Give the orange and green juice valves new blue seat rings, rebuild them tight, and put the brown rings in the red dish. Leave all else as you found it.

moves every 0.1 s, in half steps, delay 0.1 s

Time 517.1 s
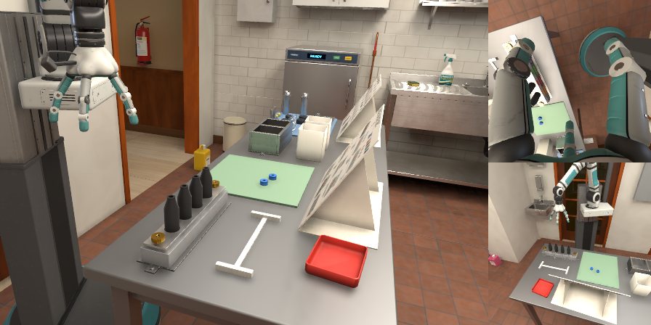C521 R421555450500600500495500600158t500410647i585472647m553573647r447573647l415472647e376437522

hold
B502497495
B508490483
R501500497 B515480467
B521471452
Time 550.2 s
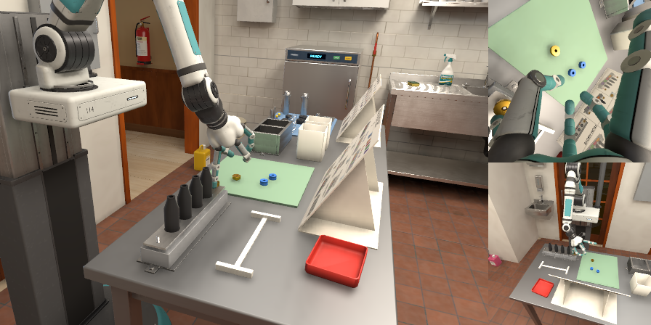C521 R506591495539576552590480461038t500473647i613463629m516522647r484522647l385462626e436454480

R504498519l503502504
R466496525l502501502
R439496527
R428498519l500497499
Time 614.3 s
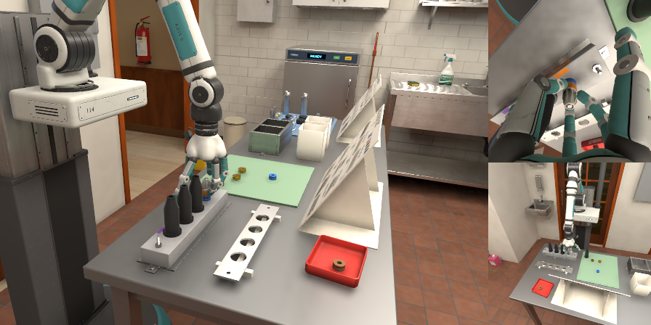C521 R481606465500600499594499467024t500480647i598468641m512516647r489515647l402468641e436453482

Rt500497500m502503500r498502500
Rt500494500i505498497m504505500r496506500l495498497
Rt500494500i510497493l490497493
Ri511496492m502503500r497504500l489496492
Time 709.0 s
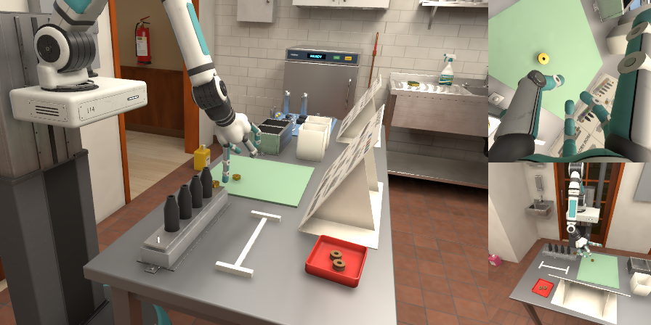C521 R510592500540575552590480461038t500473647i613463629m516522647r484522646l391464633e438455482

R487498443l498500498
R488498475
Rl495499496
hold
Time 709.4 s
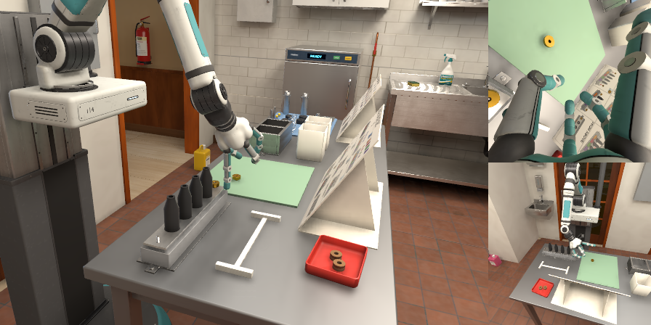C521 R508591493540575552590480461038t500473647i613463629m516522647r484522646l393465634e437455478

hold
R497484499
R496470500
R493474511497500502500l498499498
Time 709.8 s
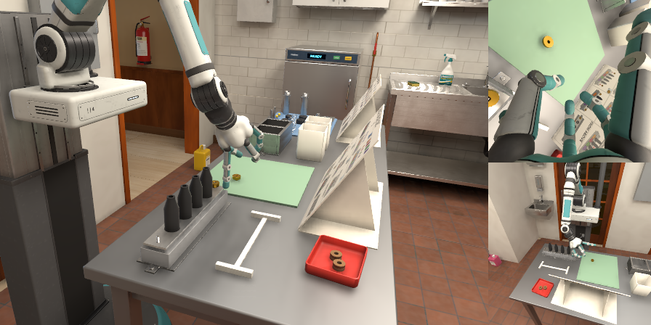C521 R508588493540575552590479461038t500473647i613463629m516522647r484522646l388464631e435453479

R493486523492500507500
R491502528485500514500
R491512528476500519500
R490520534471500522500
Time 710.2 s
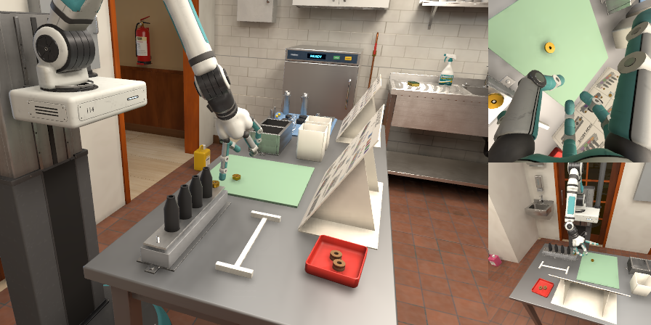C521 R507588497534582545591483462038t500473647i613463629m516522647r484522646l387463629e433451483

R490526538471500522500
R490528538471500522500
R491526536473500521500
R491522533473500521500
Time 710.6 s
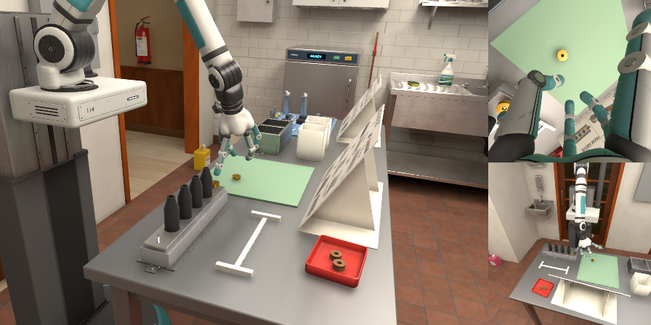C521 R505594505520595526593490466038t500473647i613463629m516522647r484522646l387463629e435450493

R491522528473500521500
R492524526473500521500
R492524526473502521500
R489536529480502514500
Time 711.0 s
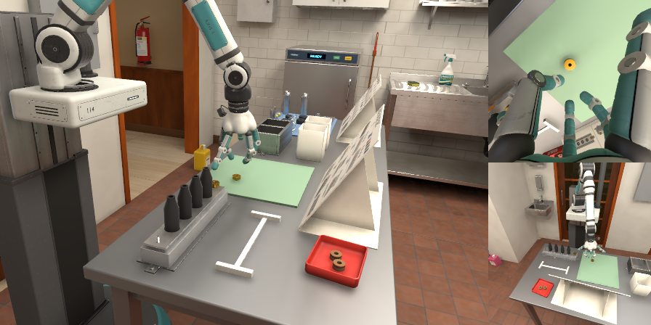C521 R503600511505600506594498467038t500473647i613463629m516522647r484522646l387463629e440454502

R487550533
R489548525
R494534513
R495516503
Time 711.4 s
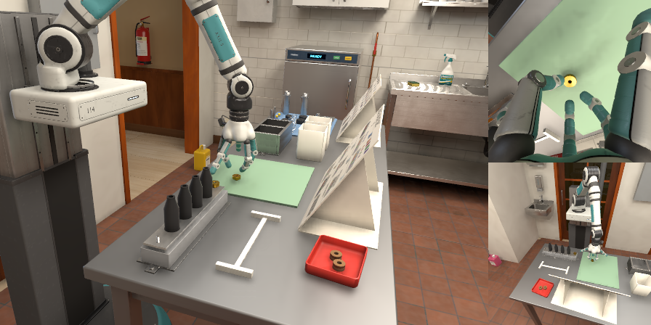C521 R501610517500600500594500467038t500473647i613463629m516522647r484522646l387463629e446460508

R496504500
hold
hold
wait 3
R499512498
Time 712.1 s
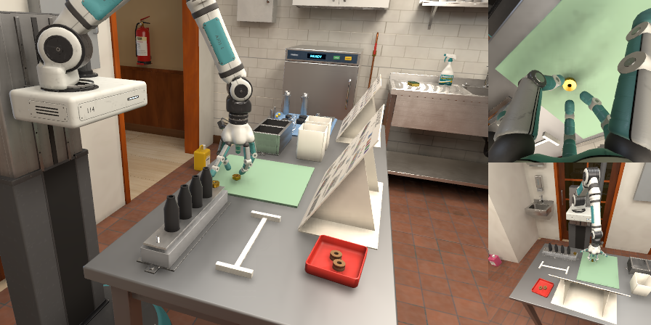C521 R501611517500600500594500467038t500473647i613463629m516522647r484522646l387463629e448462509

R500526500
R497528499
R497522499t500503499m498498499r501499500
R497514499t500506499m496495499r503496500
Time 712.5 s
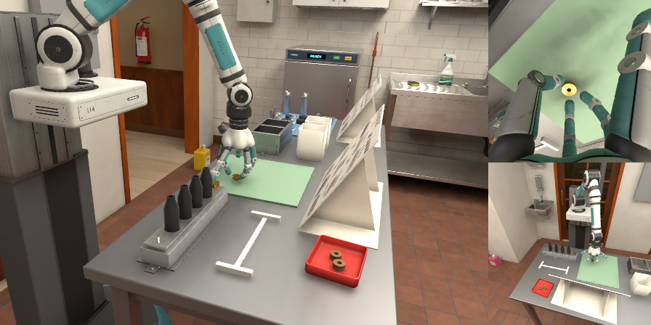C521 R501617517500600500594500467038t500473647i613463629m516522647r484522646l387463629e451466510

R499506498m497495500
Rt500505500m497496500r503496500
Rt500504500m497496500r503496500
R497498499t500504500m497496500r503496500
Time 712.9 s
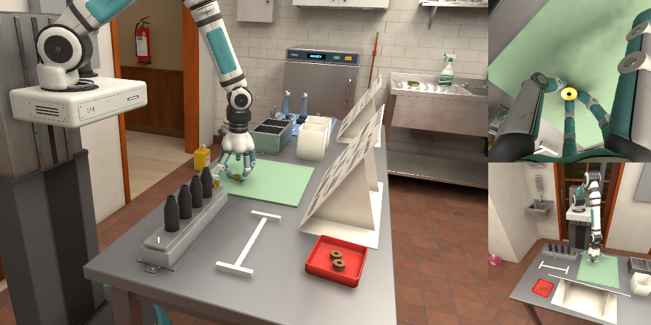C521 R501618517500600500594500467027t500479646i613463629m512517647r487518647l387463629e452466510

Rt500499500m497496500r501498500
R497496499t500502499m499498499r501498499l501500501
R497480499t500505497i497501502m498497497r503496497l503501503
R496456498i495502505r503497498l505502505
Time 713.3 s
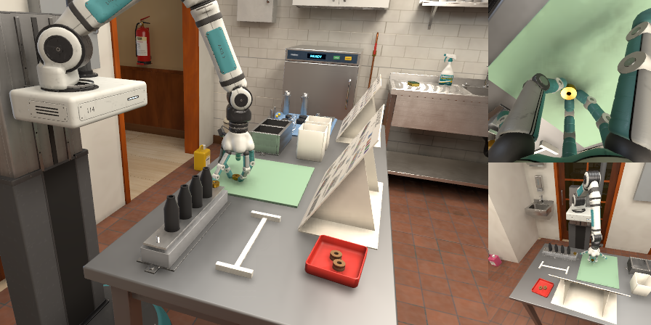C521 R501618517500600500594500467024t500479647i613463629m511515647r488516647l387463629e452466510

R493424488t500505498i495502505m498498498l506502505
R489402477i497501502
R483398459l503501502
R476408440t500505498i499500501m497497499r502496498l505501504
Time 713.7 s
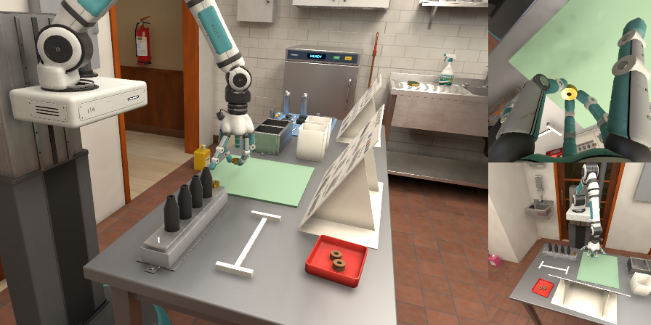C521 R499598513501600500594499467023t500480646i604466637m511515646r488516647l394466635e439453505

R469426421499494503500l506502504
R465444409499488503500
R463462401500484500500i501500499
R460474396500482500500l503501502
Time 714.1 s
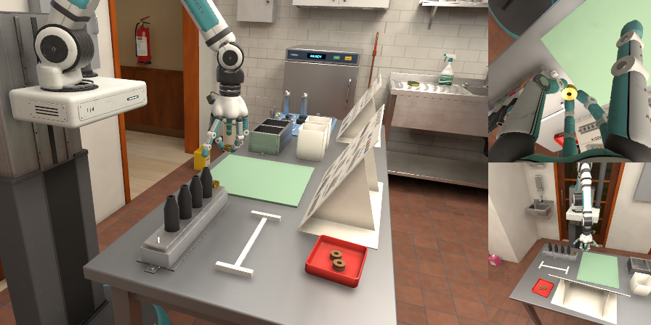C521 R493586497500600501596500472023t500481646i604466637m511515647r488516647l400467639e429446499

R458486393498484501500
R458494393498486501500
R458498393498486501500
R457500391497488499500
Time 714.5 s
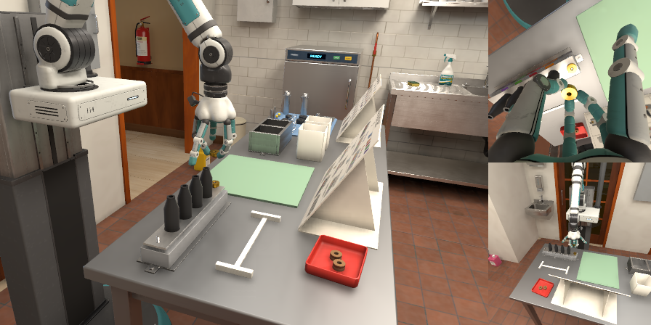C521 R485584474500600501599500484023t500480646i601467639m511515647r488516647l402468641e422443491

R457500391497488499500
R457500391498488501500
R459500392498488501500
R459500392498488501500
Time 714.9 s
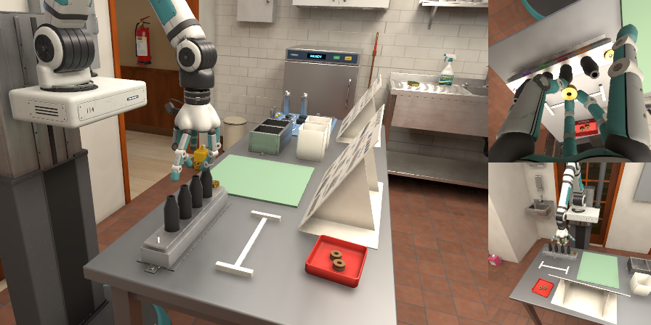C521 R475584447500600501600500494023t500480646i601467639m511515647r488516647l402468641e418443480

R457500391498486501500
R457500391498486501500
R458502393497484499500
R461508398497484499500
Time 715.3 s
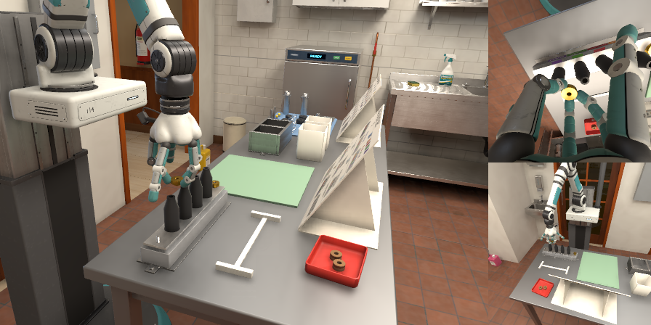C521 R467584427500600501600500503023t500480647i601467639m511515647r488516647l402468641e416445472

R467532413498490501500
R475552434498496501500
R486550464
R495536487
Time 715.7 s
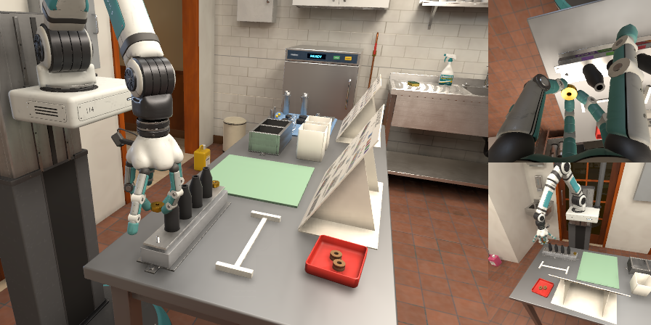C521 R461592410500600501600500510023t500480647i601467639m511515647r488516647l402468641e418450461

R497518499
hold
hold
hold
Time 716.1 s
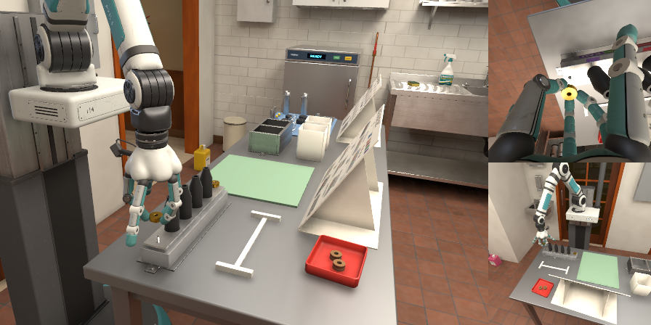C521 R461595409500600500600500510023t500480647i601467639m511515647r488516647l402468641e419453458

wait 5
R499500503
hold
hold
hold
R498510501
